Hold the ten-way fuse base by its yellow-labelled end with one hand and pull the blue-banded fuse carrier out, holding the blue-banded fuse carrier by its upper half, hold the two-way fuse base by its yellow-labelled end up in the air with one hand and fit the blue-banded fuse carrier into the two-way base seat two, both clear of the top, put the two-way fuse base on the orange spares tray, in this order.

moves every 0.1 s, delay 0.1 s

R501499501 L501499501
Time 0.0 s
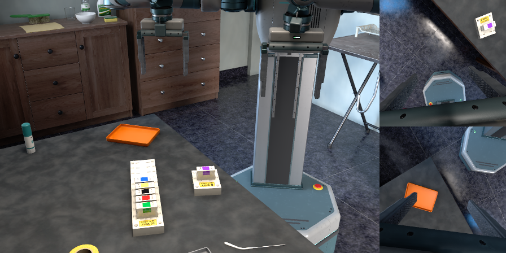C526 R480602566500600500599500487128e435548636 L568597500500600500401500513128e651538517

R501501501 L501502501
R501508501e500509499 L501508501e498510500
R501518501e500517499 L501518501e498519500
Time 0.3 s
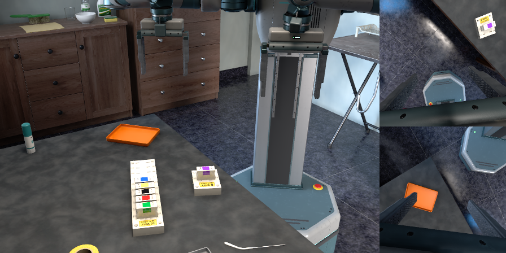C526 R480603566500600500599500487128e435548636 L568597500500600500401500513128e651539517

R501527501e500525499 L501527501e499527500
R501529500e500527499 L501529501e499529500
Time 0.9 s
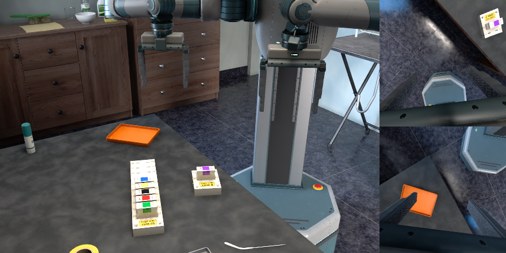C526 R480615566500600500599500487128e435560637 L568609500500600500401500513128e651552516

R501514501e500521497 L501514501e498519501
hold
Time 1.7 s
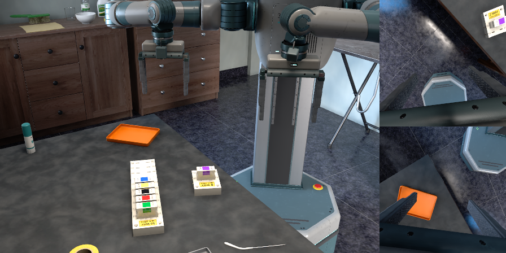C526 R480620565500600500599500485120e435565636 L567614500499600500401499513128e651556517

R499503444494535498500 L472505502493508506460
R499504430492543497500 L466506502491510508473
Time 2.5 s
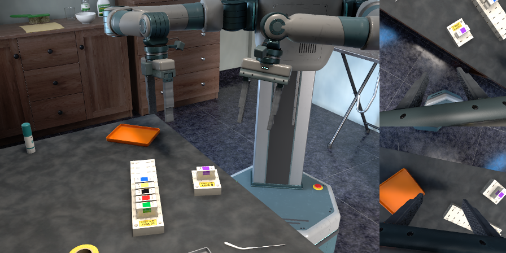C526 R479623518503598483539483410098e440567605 L541619500480596480408489538071e640560518

R499505411491554487500e521505446 L448507504484514509500
R498504411491554485500 L448507504483513509500
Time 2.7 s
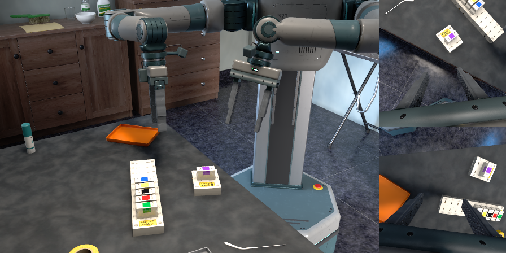C526 R479624504505597478510477403098e443568597 L533621501474593474412488545071e636562519

R498503411491553484500 L449506504483513508500
R498503411491553483500 L449506504483513508500
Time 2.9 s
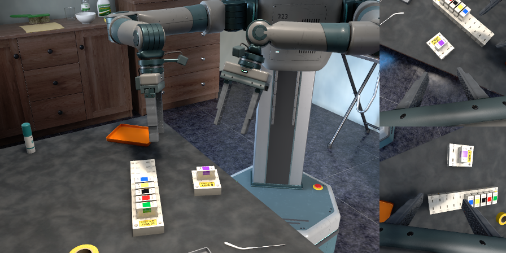C526 R478625489506596472479474406098e447569589 L525622501468589467416489553071e632563520

R498504411492552481500 L449506504483512508500
R499504411492552480500 L451507504482512507500
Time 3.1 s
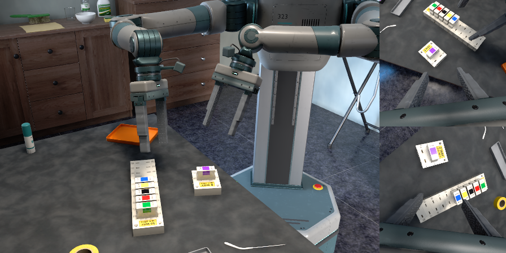C526 R478626475507594467451474417098e452570580 L517623502462584462420491559071e627564521

R498504412492551478500 L455507503483510506500
R498504413492550478500 L460508503484509505500
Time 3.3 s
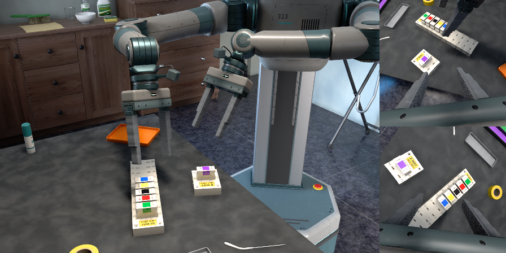C526 R478627461508592462427479434098e459572571 L509625502457579457424494565071e623566523

R498505419493547478500 L467511503487507504500
R499508428494541480500 L475514503490506504500
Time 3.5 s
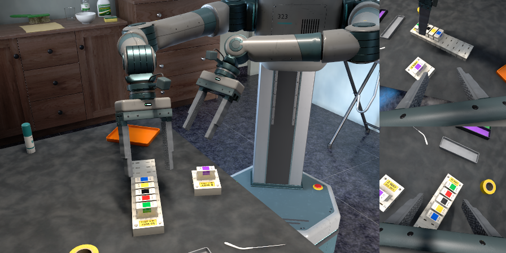C526 R477628448509590457411488456098e467573562 L503626502453575452427498568071e619567524

R500515448495531485500 L484516502
R500521467496520491500 L492515501
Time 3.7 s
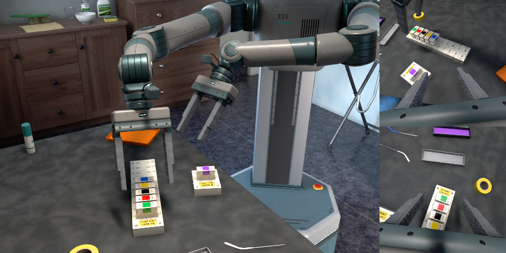C526 R477630438509588454403497475098e476575554 L500629502451572451429499570071e617570525

R500518484497511496500 L497510502498501501500
L500506502
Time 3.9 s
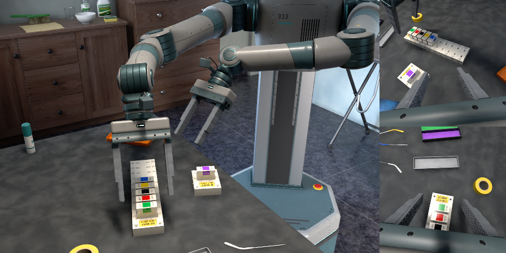C526 R477634434509587452402500483098e479576552 L499631502450571450429500571071e616571526

hold
hold
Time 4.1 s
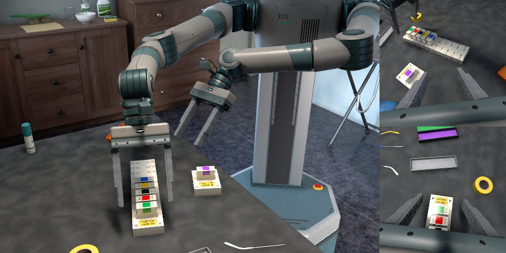C526 R477635433508587451401500484098e480577552 L498632503450571450429500571071e616572526

hold
hold
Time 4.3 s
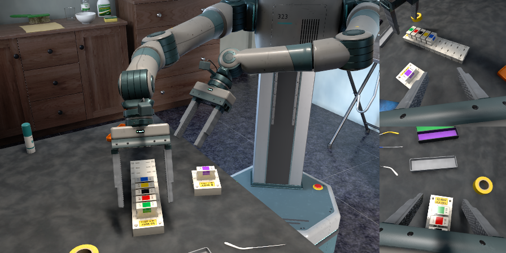C526 R477635433508587451401500484098e480577552 L499632502450571450429500571071e616572526

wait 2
L501498501
R502497503 L502497502
R502496503
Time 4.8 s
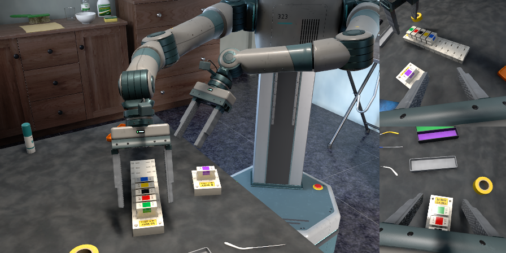C526 R477635433508587451401500484098e480577552 L499632502450571450429500571071e616572526

hold
hold
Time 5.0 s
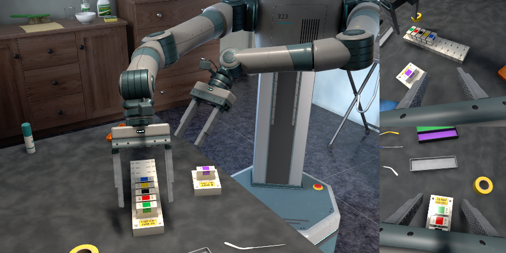C526 R477634433508587451401500484098e479577552 L499632503450571450429500571071e616572525

hold
R501512502
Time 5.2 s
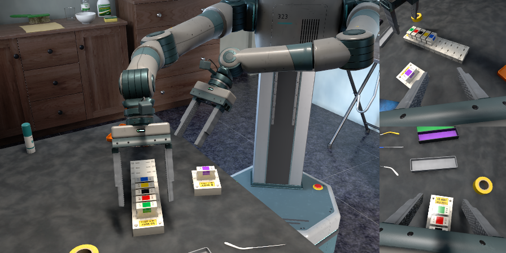C526 R477634433508587451401500484098e479577552 L499632503450571450429500571071e616572525

R502525502
R502534502
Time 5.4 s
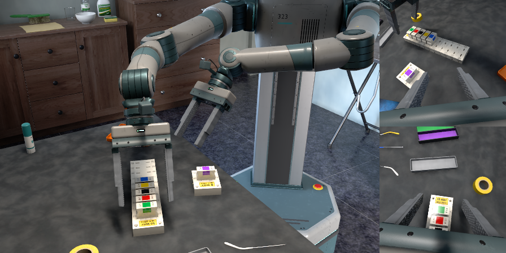C526 R477636433508587451401500484098e479579552 L499632503450571450429500571071e616572525

R502534502
R502529502
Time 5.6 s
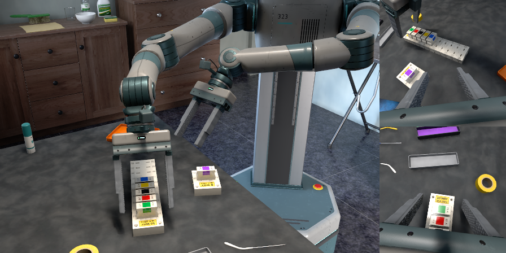C526 R477642433508587451401500484098e480582552 L499632503450571450429500571071e616572525

R502523502
R501514502
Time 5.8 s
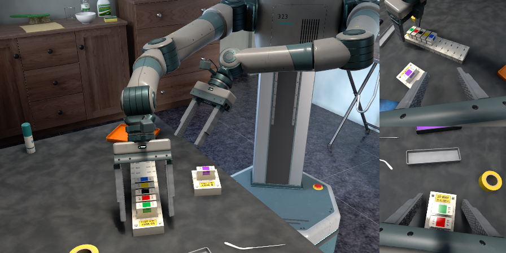C526 R477647434508587451401500484098e481584552 L499632503450571450429500571071e616572525

hold
hold
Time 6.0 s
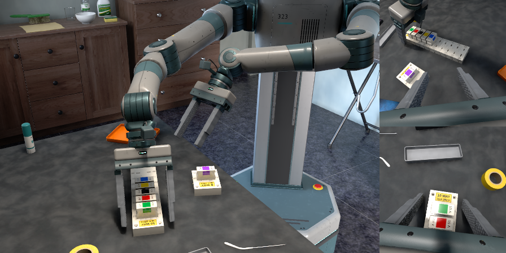C526 R477649434508587451401500484098e481585552 L499632503450571450429500571071e616572525

hold
hold
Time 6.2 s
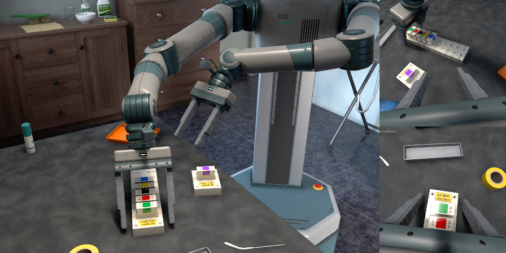C526 R477650434508587451401500484098e481585552 L499632503450571450429500571071e616572525

R501498501499500500460
R502498501500500500460
R501498502500500500460
